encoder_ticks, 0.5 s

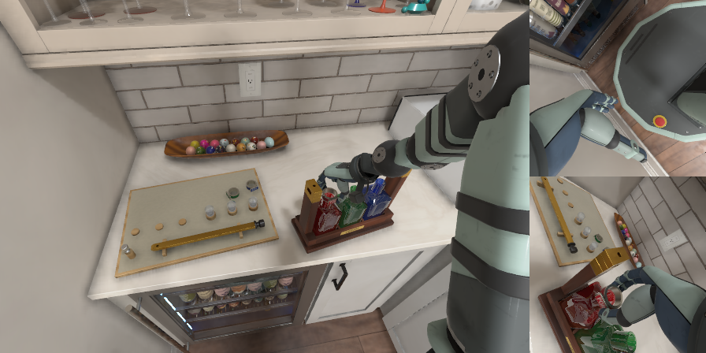R joints 150 6 -30 119 -36 -4 -38, 474 -294 1095, -2 -1 -100, 92 38 -2, 37, tips 13 13 104, 20 63 105, 5 63 106, -9 36 47. L joints 16 -2 -2 34 1 18 3, 27 189 481, -61 0 -79, -79 0 61, 81, tips 13 10 103, 18 -89 104, 3 -89 105, -11 -90 102. Torso joints 827. Base. Head -15 45. Camera 132 -23 1563, 68 -19 -71, -26 -96 0
3756,2120,1704,3401,1635,2000,1618,37,13,13,104,20,63,105,5,63,106,-9,36,47,2226,2027,2029,2436,2065,2255,2078,81,13,10,103,18,-89,104,3,-89,105,-11,-90,102,827,0,0,2048,1874,2560

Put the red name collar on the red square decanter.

3696,2144,1718,3401,1637,2058,1589,22,14,28,102,19,55,104,5,55,104,-9,35,47,2225,2027,2029,2436,2064,2255,2078,81,13,10,103,18,-89,104,3,-89,105,-11,-90,102,827,0,0,2048,1874,2560
